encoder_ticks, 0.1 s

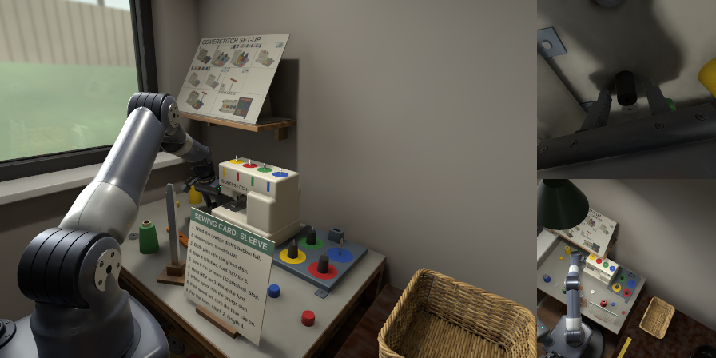R joints -32 61 55 -10 47 31, 631 325 30, 31 4 -95, -13 99 0, 48. Torso joints 421. Base. Camera -62 -491 520, 73 59 -33, 64 -77 4
1681,2742,2677,1929,2588,2395,48,421,0,0,2048

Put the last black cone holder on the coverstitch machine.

1681,2742,2677,1929,2589,2395,22,421,0,0,2048
